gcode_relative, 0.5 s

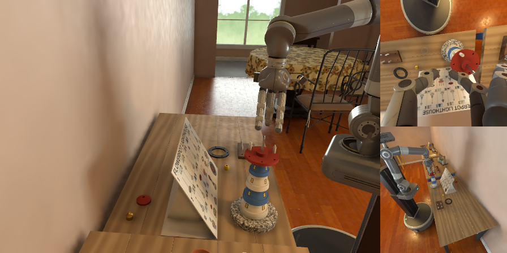R 347 291 366, -2 6 -100, -33 94 7, 23, tips 0 -24 176, 30 119 162, 0 23 178, -30 120 161. Base. Camera 72 1185 759, 50 -75 -43, -83 -56 1

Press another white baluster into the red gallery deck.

G91 G1 X73.3 Y-94.1 Z-2.0 A0.6 B0.3 C-19.6 S23.6
M100 (index) 0.0 1.6 -0.7
M100 (ring) 0.0 1.2 -0.2
